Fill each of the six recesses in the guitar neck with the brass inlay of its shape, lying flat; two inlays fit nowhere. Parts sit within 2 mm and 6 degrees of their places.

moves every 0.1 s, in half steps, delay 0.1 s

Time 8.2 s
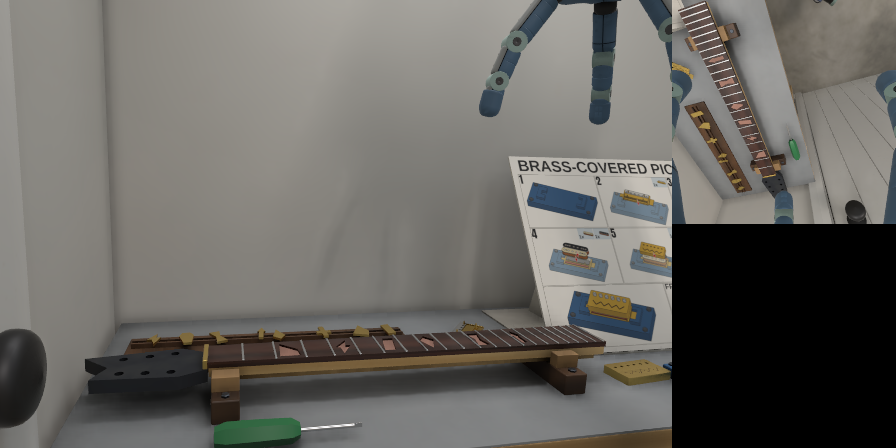C509 R554491357500600500445500417142t500418647i571541647m429541647e627413315

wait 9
R499500503t500501500i499500500m501500500
R491506514500504500500t500512500i490494500m510494500
R480514531500510500500
R466524550500520500500t500510499i491495499m509495499
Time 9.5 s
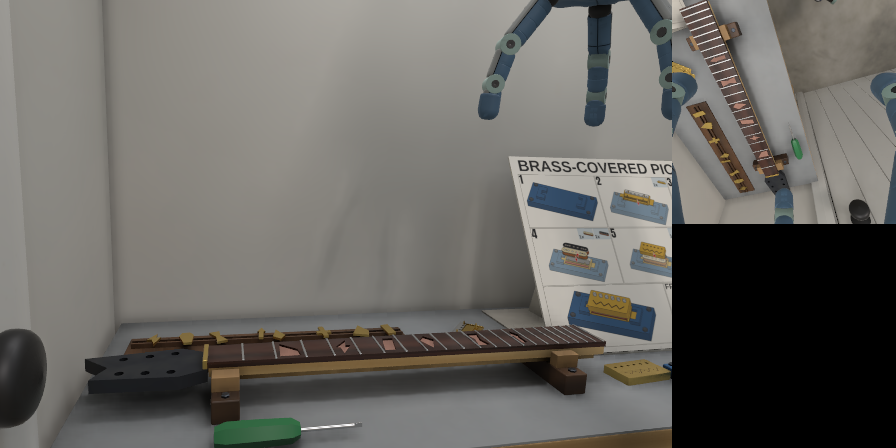C509 R553492359500600500443500418133t500425647i565537647m435537647e626414316

R456534564500534500500t500507499i491495499m509495499
R451548573500550500500t500506500i490495500m510495500
R450556575502560499500t500505500i490494500m510494500
R451562573503564501500t500506500i489494500m511494500
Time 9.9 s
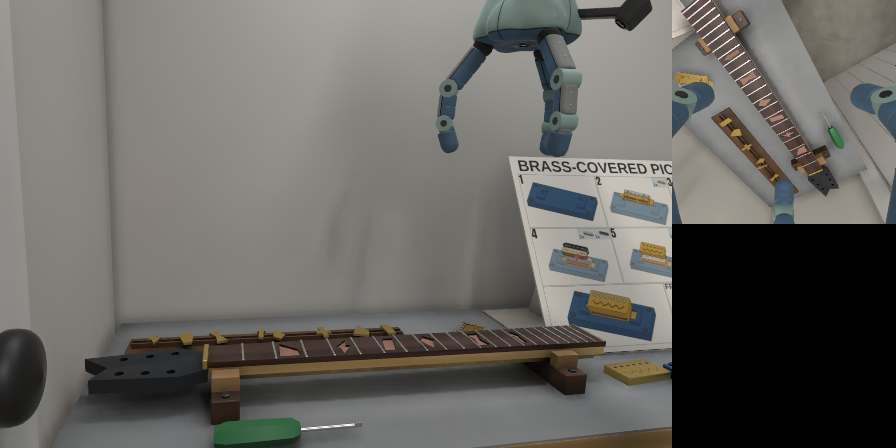C509 R543501374500600499421500439109t500435647i553531647m447531647e613416325

R452568570503566501500t500507500i490494500m510494500
R458566563503558501500t500508500i490494500m510494500
R462564558501550502500t500508500i490494496m510494496
R468556545501536502500t500509500i490494492m510494492
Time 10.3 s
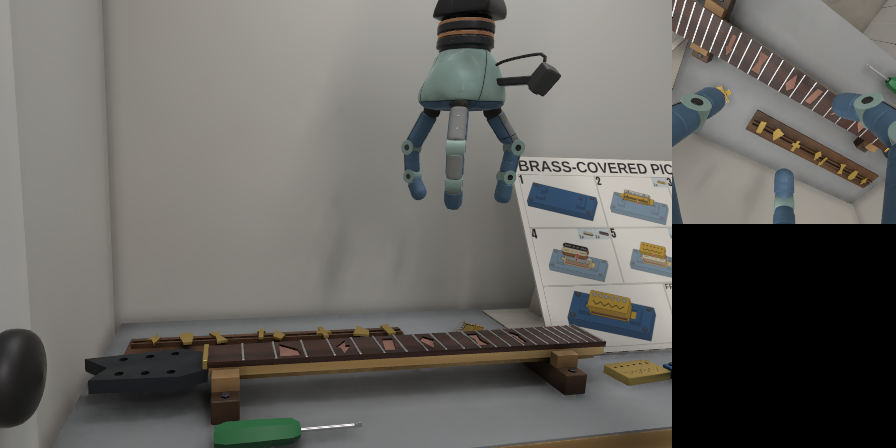C509 R533515388501600499402501480085t500444647i541524646m459524646e598424337

R475546535503526501500t500509500i488493487m512493487
R483532524503514501500t500510498i490494490m510494490
R489522517t500512493i490494494m510494494
R495512508500502500500t500512489i491495498m509495498
